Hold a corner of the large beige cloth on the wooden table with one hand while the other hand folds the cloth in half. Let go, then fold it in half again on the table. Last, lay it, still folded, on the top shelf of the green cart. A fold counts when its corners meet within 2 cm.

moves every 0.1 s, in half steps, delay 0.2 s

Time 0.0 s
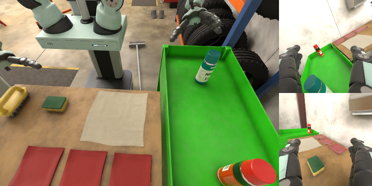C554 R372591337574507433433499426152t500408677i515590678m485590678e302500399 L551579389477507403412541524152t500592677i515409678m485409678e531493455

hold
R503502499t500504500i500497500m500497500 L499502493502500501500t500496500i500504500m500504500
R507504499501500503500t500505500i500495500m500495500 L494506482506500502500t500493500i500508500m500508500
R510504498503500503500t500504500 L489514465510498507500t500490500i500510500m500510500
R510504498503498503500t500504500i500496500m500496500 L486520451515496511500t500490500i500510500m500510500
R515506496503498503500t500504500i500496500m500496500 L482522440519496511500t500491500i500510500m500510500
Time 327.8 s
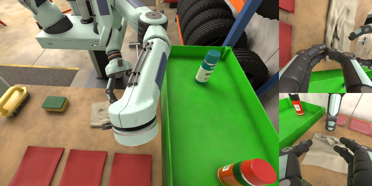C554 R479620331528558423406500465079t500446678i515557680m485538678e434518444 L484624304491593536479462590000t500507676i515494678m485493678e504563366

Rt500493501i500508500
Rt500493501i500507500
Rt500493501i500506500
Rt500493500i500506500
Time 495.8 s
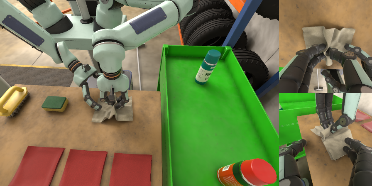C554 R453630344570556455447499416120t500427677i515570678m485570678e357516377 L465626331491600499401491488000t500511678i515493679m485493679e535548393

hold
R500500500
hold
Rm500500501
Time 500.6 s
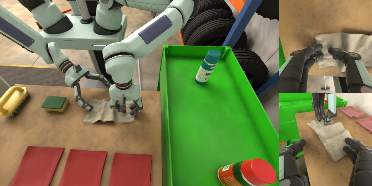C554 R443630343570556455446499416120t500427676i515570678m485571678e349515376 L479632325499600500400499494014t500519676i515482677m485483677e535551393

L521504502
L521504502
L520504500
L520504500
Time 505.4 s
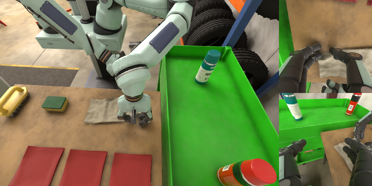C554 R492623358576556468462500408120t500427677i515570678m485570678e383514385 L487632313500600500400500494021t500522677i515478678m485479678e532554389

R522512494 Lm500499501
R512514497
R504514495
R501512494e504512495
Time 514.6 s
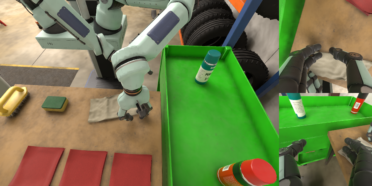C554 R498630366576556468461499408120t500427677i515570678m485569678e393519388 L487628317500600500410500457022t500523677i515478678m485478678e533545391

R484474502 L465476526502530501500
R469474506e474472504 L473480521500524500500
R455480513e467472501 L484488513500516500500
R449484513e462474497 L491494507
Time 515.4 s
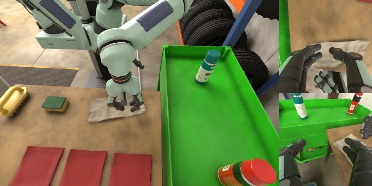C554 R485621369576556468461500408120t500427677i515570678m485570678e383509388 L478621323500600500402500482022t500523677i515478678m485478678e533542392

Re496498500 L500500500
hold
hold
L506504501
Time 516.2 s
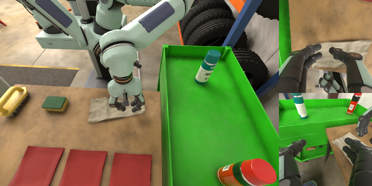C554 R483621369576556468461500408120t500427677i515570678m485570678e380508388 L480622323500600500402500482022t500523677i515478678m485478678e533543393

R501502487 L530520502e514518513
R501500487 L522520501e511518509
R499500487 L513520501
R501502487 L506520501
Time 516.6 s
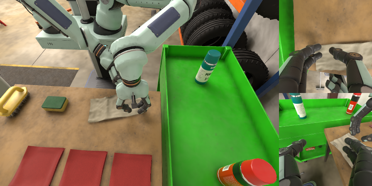C554 R483621367576556468462500408120t500427677i515570678m485570678e379509387 L486626323500600500402500482022t500523677i515478678m485478678e536546395

R501500487 L503520499
R501500492 L501516494500502500500
R500500496 L499512491500504500500
L500506485500506500500
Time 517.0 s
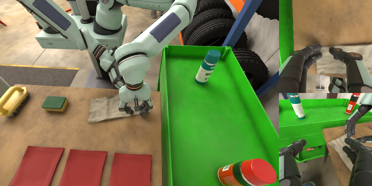C554 R483621363576556468461500408120t500427677i515570678m485570678e378510386 L488631323500600500402500482022t500523677i515478678m485478678e537550396

L502504481500508500500
L501504478500510500500t500501500
L501504478498510499500
L501504478498510499500t500502501e492518488
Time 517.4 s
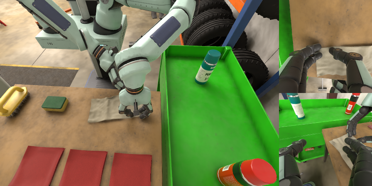C554 R483621363576556468461500408120t500427677i515570678m485570678e378510386 L488632320500600501401500486021t500522676i515478678m485479678e536551394

L501502478500508500500
L502498481500506500500
L502492486498506499500m500500501
L499486487
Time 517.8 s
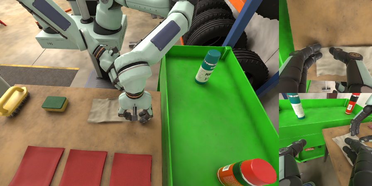C554 R483621363576556468461500408120t500427677i515570678m485570678e378510386 L488631315499600501400499494022t500523677i515478678m485479678e534554391

L500482485
L501488478t500499500
L501494472
L500500470
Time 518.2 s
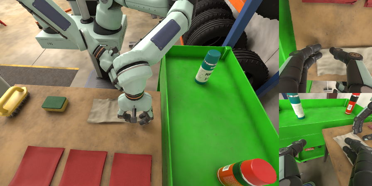C554 R483621363576556468461500408120t500427677i515570678m485570678e378510386 L488629313500600500400500496023t500524677i515478678m485479679e533553389

L497502471e481512479
R500500500 L498506480e486514483
L499510487e490514487
L501510492
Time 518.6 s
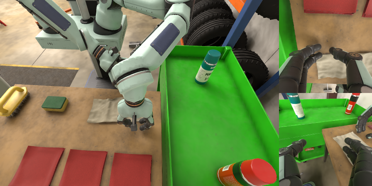C554 R483621363576556468461500408120t500427677i515570678m485570678e378510386 L488629307500600500400500496022t500523677i515478678m485479679e529554385

L499508497500500500500
L500504500
hold
hold
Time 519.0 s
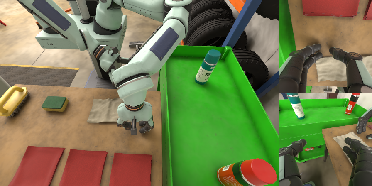C554 R483621363576556468461500408120t500427677i515570678m485570678e378510386 L488631305500600500400500496022t500523677i515478678m485479679e528556384

L501500503
L501498507
L503498512
L503498514
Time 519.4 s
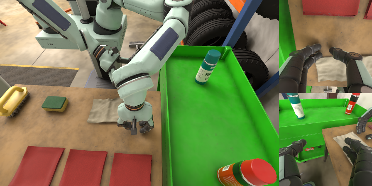C554 R483621363576556468461500408120t500427677i515570678m485570678e378510386 L488631305500600500400500496022t500523677i515478678m485479679e528556384

L502500516
L500500515
L501500513
L501498513
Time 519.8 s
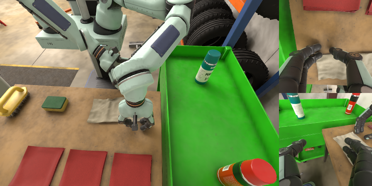C554 R483621363576556468461500408120t500427677i515570678m485570678e378510386 L489631308500600500400500496022t500523677i515478678m485479679e530555386

L501498513
L501498513500498500500
L502498512500492500500
L502496512500488500500e506496507
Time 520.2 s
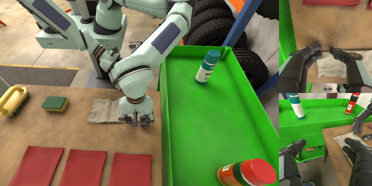C554 R483621363576556468461500408120t500427677i515570678m485570678e378510386 L489630311500600500400500496022t500523677i515478678m485479679e532554388

L502494510500482500500e506496507
L502492510500478500500
L504496511502476501500
L504502511502476501500
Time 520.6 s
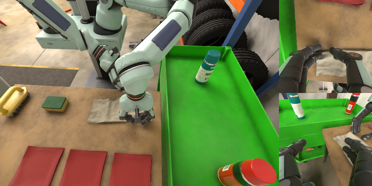C554 R483621363576556468461500408120t500427677i515570678m485570678e378510386 L489630313500600500401500485022t500523677i515478678m485479679e533553390

L502506510500480500500
L501506507500484500500
L500508504500488500500
L501510503500492500500
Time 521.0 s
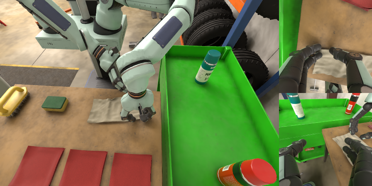C554 R483621363576556468461500408120t500427677i515570678m485570678e378510386 L490630315500600500405500470022t500523677i515478678m485479679e534550391

L501508503500494500500
L499504502
L499504502500498500500m500499500
hold
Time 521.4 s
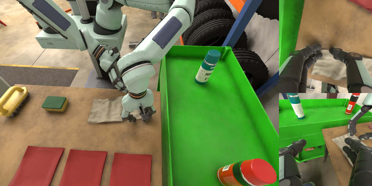C554 R483621363576556468461500408120t500427677i515570678m485570678e378510386 L490631316500600500407500464021t500523677i515478678m485479678e534549392

hold
Lm500498500
Rt500503500i500498500m500499500
Rt500506500i500494500m500496500 L499504497500504500500
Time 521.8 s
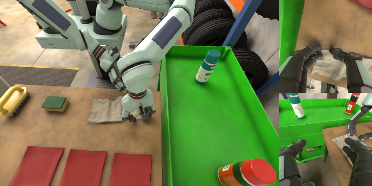C554 R483621363576556468461500408120t500427677i515570678m485570678e378510386 L490632316500600500407500463021t500523677i515478678m485480678e534549392

Rt500509500i500491500m500492500 L499502493500506500500m500498501
Rt500510500i500489500m500490500 L501502487500510500500t500501500
Rt500508500i500494500m500490500 L501498483500512500500e493512491
Rt500506500i500494500m500496500 L503486484e494506493
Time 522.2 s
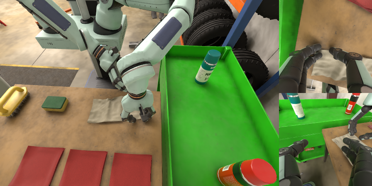C554 R483621363576556468461500408106t500435677i515563678m485564678e378510386 L490632315500600500406500466021t500522677i515478678m485479678e534550391

Rt500501500i500499500m500501500 L505474489500500500500m500499501
R497498497502502501500t500501501i500492501m500494500 L509466499497490501500m500501500
R494496493506506502500t500497500i500498500m500499500 L515464506497482501500
R488494486513512506500t500501500m500498500 L523466517497474501500
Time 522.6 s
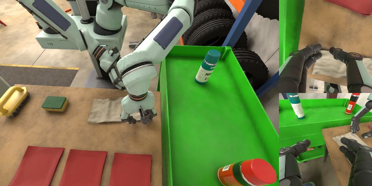C554 R483621363576556468461500408094t500441677i515557678m485558678e378510386 L491629312500600500405500470023t500523677i515478678m485477678e533550390

R483490480518516508500t500504500i500498500m500497500 L531470524495470502500
R478488475521520511500t500514500i500491500m500490500 L536472528494466504500e530470548
R479488473523522512500t500501500i500501500m500501500 L538472529494464504500e529472549
R481488474525524513500m500503500 L536472528494464504500e524468550
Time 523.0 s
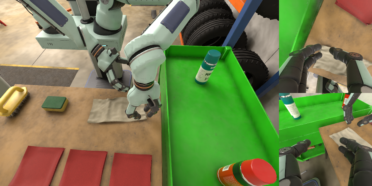C554 R480620359571563467453507412088t500443677i515553678m485554678e378506388 L496621316499600497413497451023t500523677i515478678m485478678e536542396

R477488473525524513500 L535474530495466502500e522464551
R476488475523524512500 L535472530495466502500e518464549
R477488473523524512500 L536472528494464504500
R479490473523522512500 L536474528496466505500
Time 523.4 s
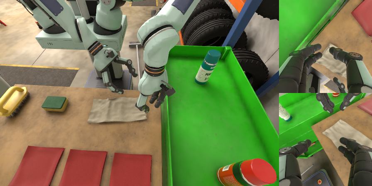C554 R476618355561573468440516422088t500443677i515554678m485554678e381499396 L503616321498600492427493432022t500523677i515478678m485478678e541535407

R480490472522522514500 L534476528497468503500
R482494471522524516500 L524480519497476503500
R487498468520524515500 L516486513497484501500
R490504467519524517500
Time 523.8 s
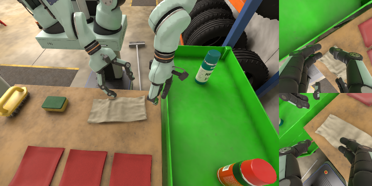C554 R470616348547584473424523439089t500443677i515555678m485555678e388494404 L511610328499599487448489415022t500523677i515478678m485478678e544527417

R491508466518524519500 L502500501500498500500
R492508468517524520500
R492510468517524520500 L502500501
R493510466518524519500
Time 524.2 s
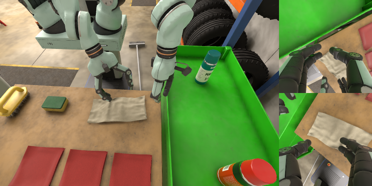C554 R468617341532592479412521456089t500443677i515555678m485555678e402498412 L513609329499599486452487413022t500523677i515478678m485478678e544525420

R491510466516524518500
R491510466516524518500
R493510466518524519500
R490510467517524516500
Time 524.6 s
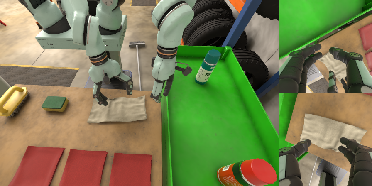C554 R466619334516598487404512475089t500443677i515555678m485555678e413509412 L513609329499599486452487413022t500523677i515478678m485478678e544525421

R491510470515520515500
R492506477512516512500
R497504486509512508500
R499502493
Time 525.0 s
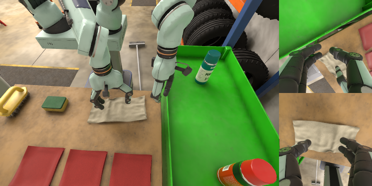C554 R464621329504600496401503490089t500443677i515555678m485555678e417525404 L513609329499599486452487413022t500523677i515478678m485478678e544525421

hold
R500500500
hold
hold
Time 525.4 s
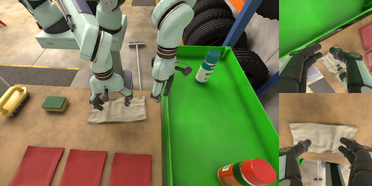C554 R464622327500600500400500496089t500443677i515555678m485555678e417533400 L513609329499599486452487413022t500523677i515478678m485478678e544525421

R503504499
R504512500
R507524499
R510530498500498500500
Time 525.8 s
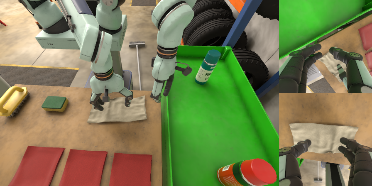C554 R464622327500600500400500495089t500443677i515555678m485555678e417533400 L513609329499599486452487413022t500523677i515478678m485478678e544525420

R508530497
R503524497
R500520500
R500516500
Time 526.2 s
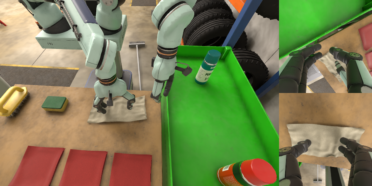C554 R466628326500600500400500495089t500443677i515555678m485555678e417538398 L513609329499599486452487413022t500523677i515478678m485478678e544525420

R500512500
R500508500
R500504500
hold
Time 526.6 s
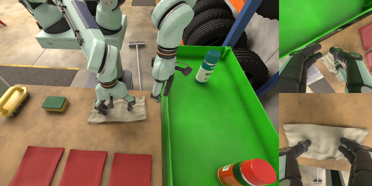C554 R466631326500600500400500495089t500443677i515555678m485555678e417540398 L513609329499599486452487413022t500523677i515478678m485478678e544525420

Rm500501500
hold
Rt500501500i500499500m500499500
R503502499t500505500i500495500m500495500
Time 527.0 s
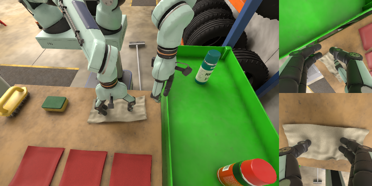C554 R466631326500600500400500495090t500443677i515555678m485555678e418541398 L513609329499599486452487413022t500523677i515478678m485478678e544525420

R504502500
R506502501t500504500i500495500m500495500
R506502501t500504500i500495500m500495500
R506502501t500505500i500495500m500495500
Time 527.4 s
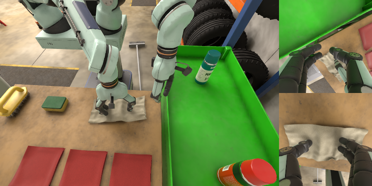C554 R466631326500600500400500495082t500447677i515551678m485552678e418541398 L513609329499599486452487413022t500523677i515478678m485478678e544525420

R506502501t500505500i500495500m500495500
R506502501t500505500i500495500m500495500
R506502501t500505500i500495500m500495500
R506502501t500505500i500495500m500495500
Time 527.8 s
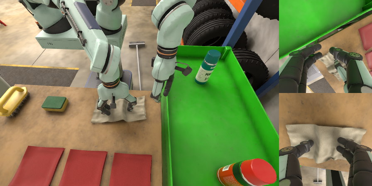C554 R467631326500600500400500495073t500451677i515547678m485548678e418543398 L513609329499599486452487413022t500523677i515478678m485478678e544525420

R508502501t500505500i500495500m500495500
R508502501t500505500i500495500m500495500
R506502501t500505500i500495500m500495500
R506502501t500505500i500495500m500495500
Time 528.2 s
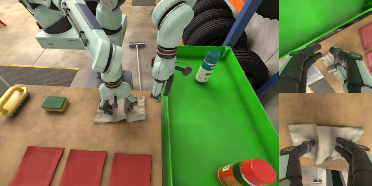C554 R469631326500600499400500494062t500457677i515541678m485542678e418544397 L513609329499599486452487413022t500523677i515478678m485478678e544525420

R506502501t500505500i500495500m500495500
R506502501t500505500i500495500m500495500
R506502501t500505500i500495500m500495500
R504502500t500505500i500495500m500495500
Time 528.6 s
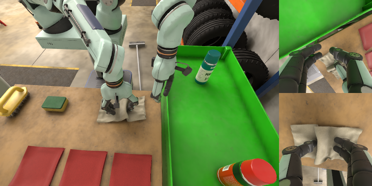C554 R471631326500600499400500494050t500463677i515535678m485536678e418546397 L513609329499599486452487413022t500523677i515478678m485478678e544525420

R504502500t500505500i500495500m500495500
R504502500t500505500i500495500m500495500
R506502501501500498500t500505500i500495500m500496500
R506502501t500505500i500495500m500496500
